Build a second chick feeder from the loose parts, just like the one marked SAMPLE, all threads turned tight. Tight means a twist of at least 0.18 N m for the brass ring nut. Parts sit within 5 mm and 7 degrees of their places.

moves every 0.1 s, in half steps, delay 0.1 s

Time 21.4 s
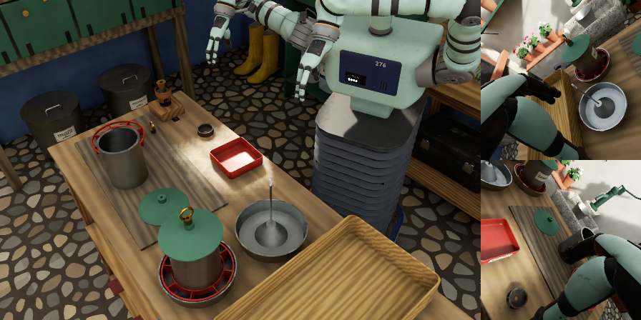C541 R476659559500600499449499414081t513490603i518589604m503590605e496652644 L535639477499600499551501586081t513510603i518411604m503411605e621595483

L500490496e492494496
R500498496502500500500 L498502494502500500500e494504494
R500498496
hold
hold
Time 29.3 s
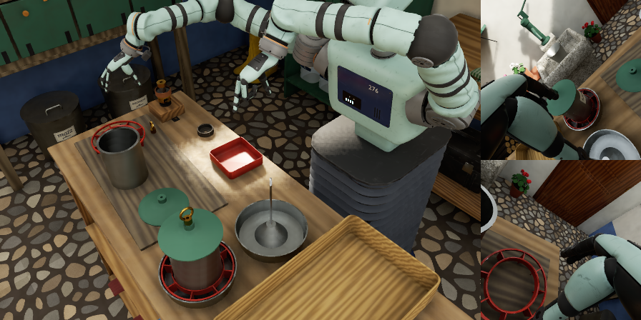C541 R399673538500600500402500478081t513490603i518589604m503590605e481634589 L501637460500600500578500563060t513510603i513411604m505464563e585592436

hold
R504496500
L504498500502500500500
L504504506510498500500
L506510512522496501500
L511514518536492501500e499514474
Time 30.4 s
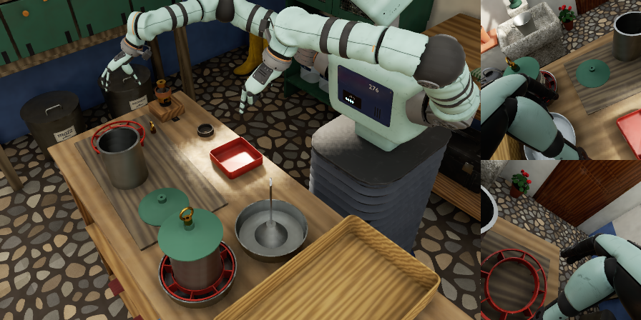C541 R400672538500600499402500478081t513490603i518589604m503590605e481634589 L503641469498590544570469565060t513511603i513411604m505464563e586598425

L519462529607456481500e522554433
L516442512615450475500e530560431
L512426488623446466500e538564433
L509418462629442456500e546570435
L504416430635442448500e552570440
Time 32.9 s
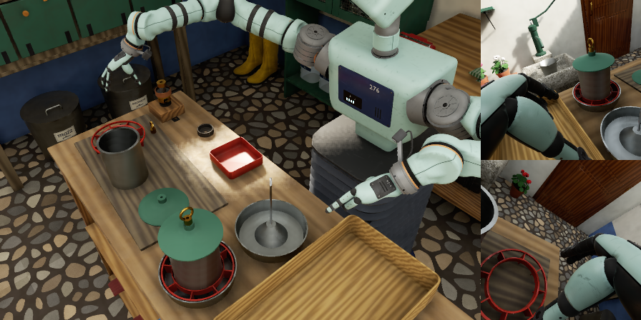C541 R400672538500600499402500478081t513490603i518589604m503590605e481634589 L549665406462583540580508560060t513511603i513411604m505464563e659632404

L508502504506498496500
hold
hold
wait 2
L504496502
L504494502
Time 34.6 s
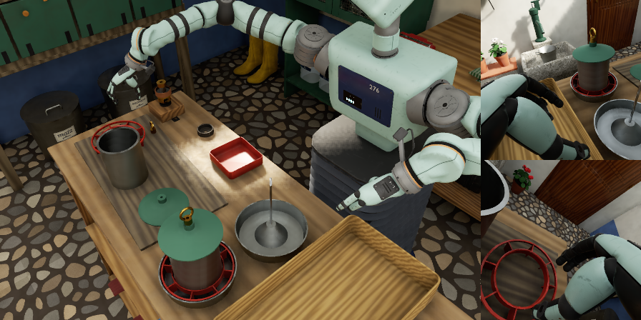C541 R400684538500600501402500478056t513505605i518573605m503574605e481637590 L551666407464582545578500563037t513495604i513427605m505464563e660632405

R502550500t500512500i500488500m500488500 Lt501483498i501515498m500500498
R502550500t500510500i500488500m500488500 Lt500498500i500502500m500499500
R504550502t500510500i500488500m500488500 Lt500492499i500510499m500500499
R504550502t500509500i500494500m500495500 Lt499504501i499495501m500500501
R504548502t500504500i500496500m500495500
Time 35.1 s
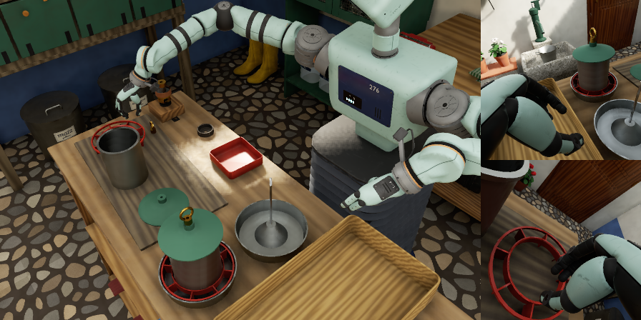C541 R400701538500600501402500478020t513522605i518554606m504555606e480642590 L551666407464582545578500563018t513482604i513441605m505463562e660632405

R502542502t500504500m500498500
R502532502t500503499i500495499m500496499 Lt500502500
R502516500t500502500i500499500m500499500
hold
hold
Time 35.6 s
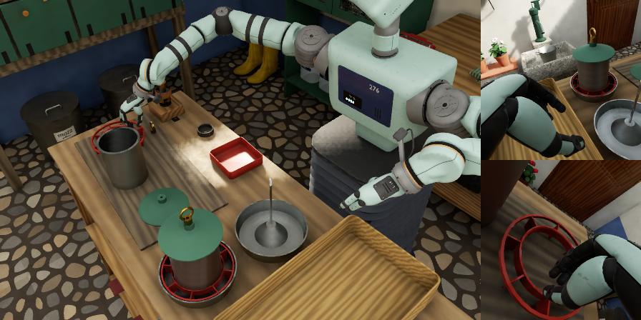C541 R400710539500600501402500478011t513527604i518550605m504551605e479645589 L551666407464582545578500563023t512486605i513436605m505464562e660632405

Ri500501500
hold
hold
R500496502
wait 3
R504512500500502502500
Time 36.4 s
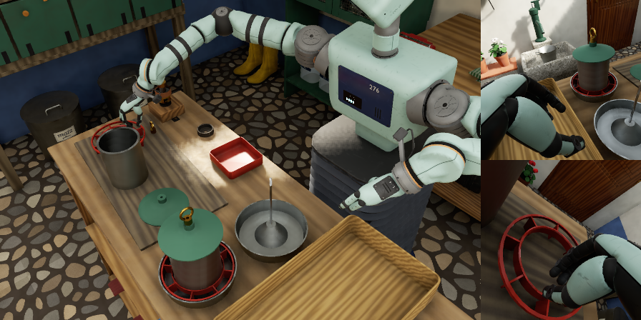C541 R400710539500600501402500478012t513527605i518552606m504551605e479646589 L551666407464582545578500563023t512486605i513436605m505464562e660632405

R504528498
R502534498
R502536500t500504500i500497500m500497500
R500530500498500500500t500506500i500494500m500495500
R498522500t500506500m500494500
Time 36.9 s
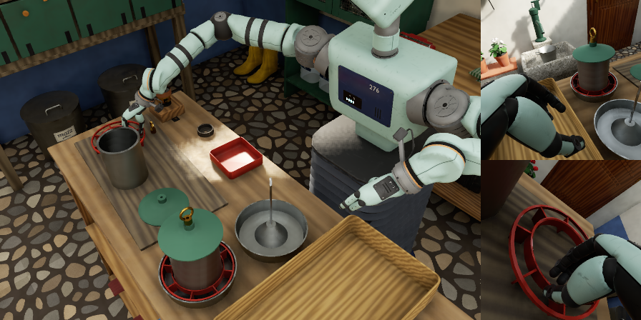C541 R400718538500600501402500479011t513528605i518551606m504551606e478649587 L551666407464582545578500563023t512486605i513436605m505464562e660632405

Rt500506500i500494500m500494500
R502500500t500503500i500495500
Rt500506497i500496498m500498498
Rt501511495i499494496m500497497
Rt502515494i499492496m500496497
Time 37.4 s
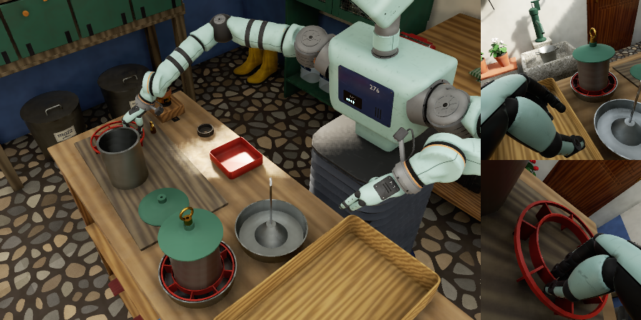C541 R400721538500600500402500479001t513532605i518545606m503546606e477650586 L551666407464582545578500563023t512486605i513436605m505464562e660632405

hold
R502494502t501513495
R502480502
R502464500
R502446500500498500500
R502430500
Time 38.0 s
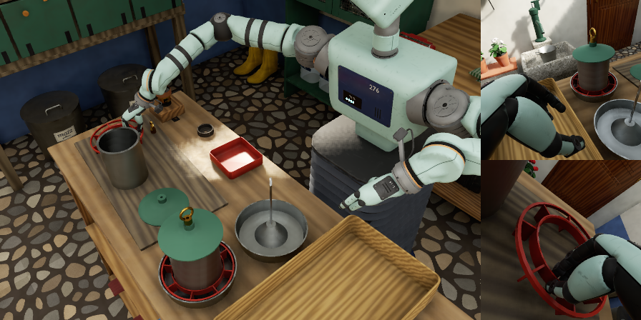C541 R400719538500600500402500479000t513534604i518545605m503546605e478649587 L551666407464582545578500563023t512486605i513436605m505464562e660632405

R504414500500494502500e508466508 Le498506496
R504402502500488504500e510464512
R502394500498486504500e510468510
R504390498498484502500
R512392494500484502500
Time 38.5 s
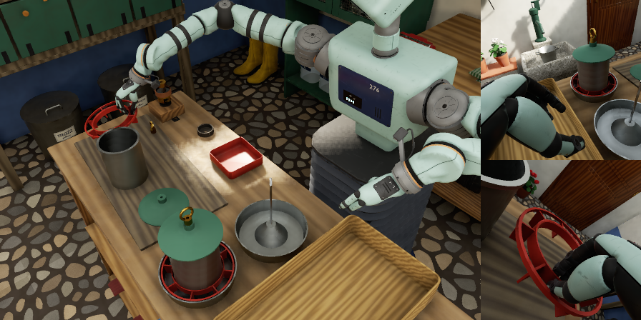C541 R400697538498600500404498473000t513534604i518545606m503546605e481640591 L551666407464582545578500563023t512486605i513436605m505464562e660632405

R522398487500484504500
R545420469498482504500
R569446450496482504500
R582466442498484502500
R586480440498486502500
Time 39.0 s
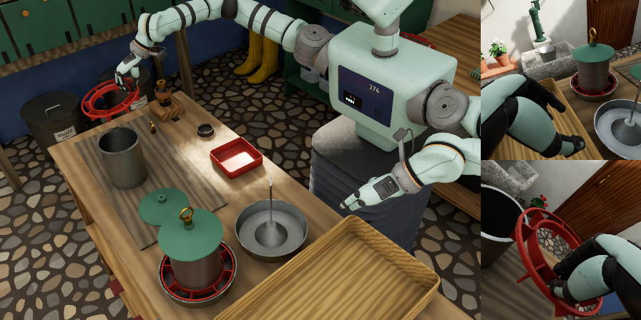C541 R407672533495600498410494457000t513534604i518545606m503546605e485634595 L551666407464582545578500563023t512486605i513436605m505464562e660632405

R586486438496486502500
R586486436496484502500
R588486435498484500500
R588486437498484500500
R588486437498484502500
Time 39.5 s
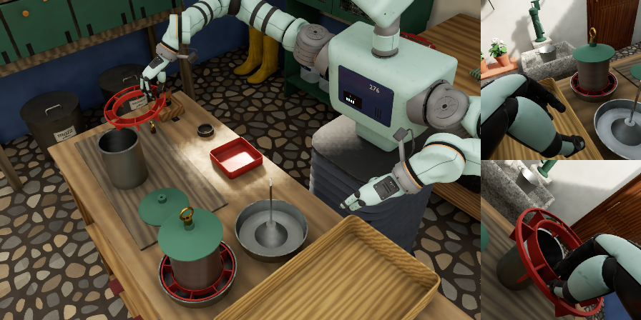C541 R430667515492600495417490445000t513534604i518545606m503546605e487632596 L551666407464582545578500563023t512486605i513436605m505464562e660632405

R588486437496486502500e489490476
R588486435496486500500e487486468
R588486437498484502500
R588486437498484502500t500511496i499491496m501494497
R586484438496484502500
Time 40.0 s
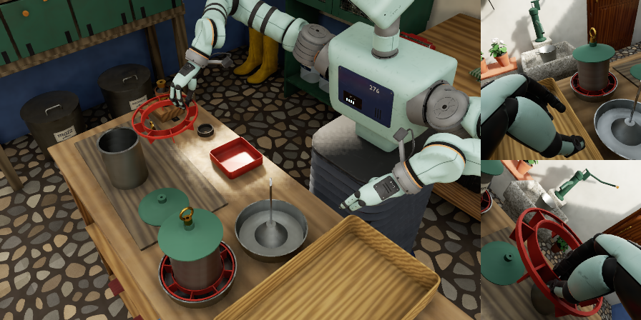C541 R456664496490599492427487433000t513534604i518545606m503546605e484629590 L551666407464582545578500563023t512486605i513436605m505464562e660632405

R586486438496484502500
R586486440498486502500
R586484440498486502500
R586484440498484502500
R586486440496484502500
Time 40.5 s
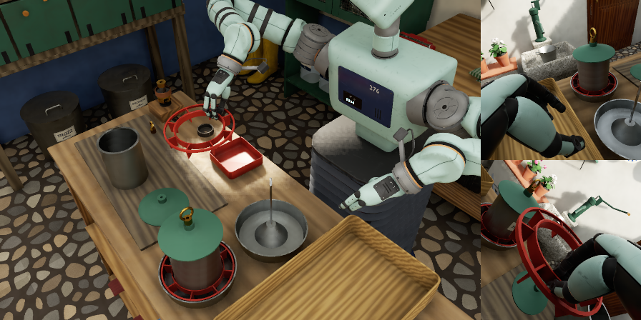C541 R480660478489599489437484424000t512534604i517545605m504546605e479626573 L551666407464582545578500563023t512486605i513436605m505464562e660632405

R586486440496484502500
R586488440496484502500
R584490440496486502500
R584498440496486502500
R582510444496484500500
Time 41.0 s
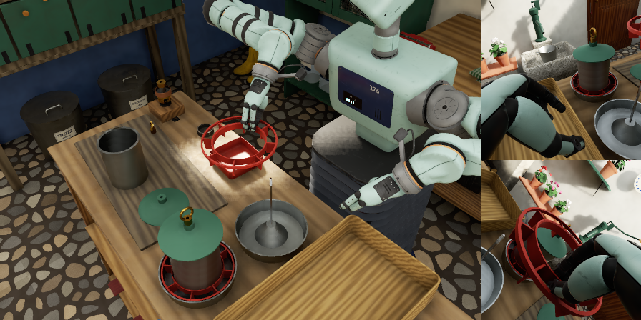C541 R503657460488598485449481416000t512534604i517545605m504546605e479620550 L551666407464582545578500563023t512486605i513436605m505464562e660632405

R563536458496488500500
R539560475498492500500
R518576491
R504582500
R500584504
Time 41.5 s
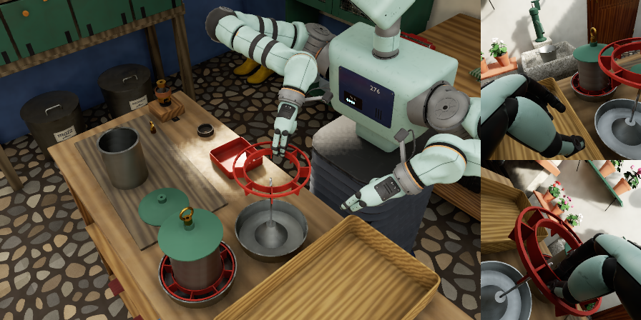C541 R518670450489598483458480412000t512534604i517545605m504546605e481624532 L552666407464582545578500563023t512486605i513436605m505464562e660632405

R502584504498500500500
R502584504
R500584504
R500582504e496558488
R500576504
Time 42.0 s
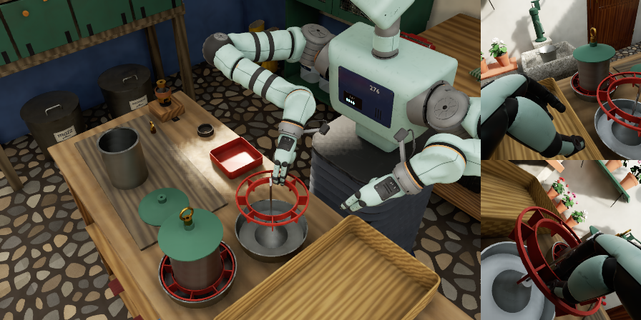C541 R518694450489598482458479412000t512534604i517545605m504546605e478641527 L552666407464582545578500563023t512486605i513436605m505464562e660632405

R500558504
R500538504
R500518502
hold
hold
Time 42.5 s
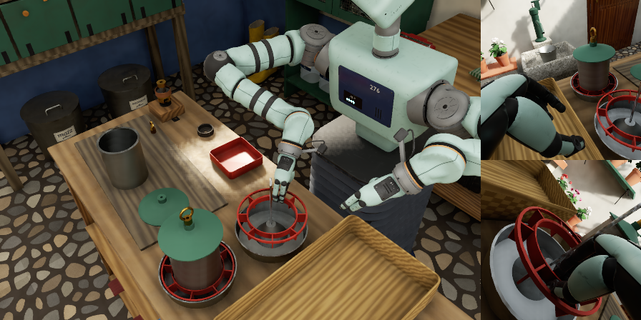C541 R518709450489598482458479412000t512534604i517545605m504546605e478651526 L552666407464582545578500563023t512486605i513436605m505464562e660632405

hold
hold
R500496504
hold
R500496504
hold
R500498504
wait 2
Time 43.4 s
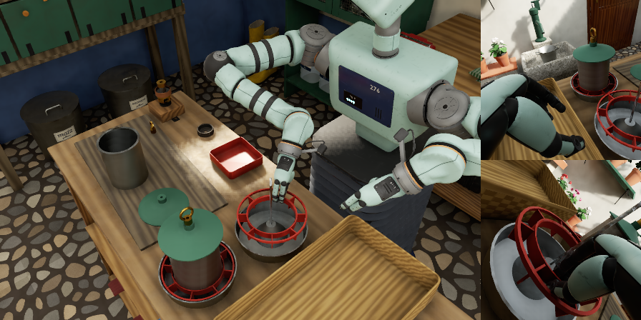C541 R518709450489598482458479412000t512534604i517545605m504546605e478651526 L552666407464582545578500563023t512486605i513436605m505464562e660632405

R498506504498500500500
R498518504
R498526504
R500532502498500498500
R500534502
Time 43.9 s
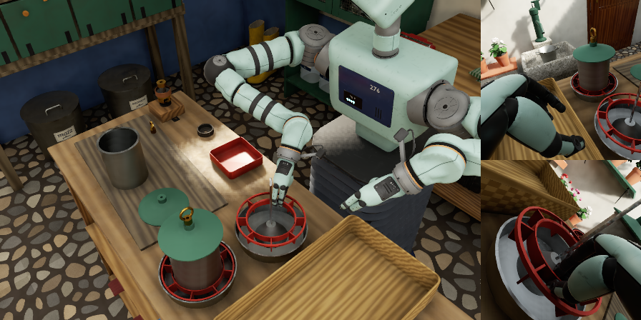C541 R517714450489598481457478412000t512534604i517545605m504546605e477655527 L552666407464582545578500563023t512486605i513436605m505464562e660632405

R500532504e502522498
R502528504
R502524502t501508497i500494497m500495497
R500512502t500503499i500498499m500498499
R498502502500500500500t500499500i500501500m500501500
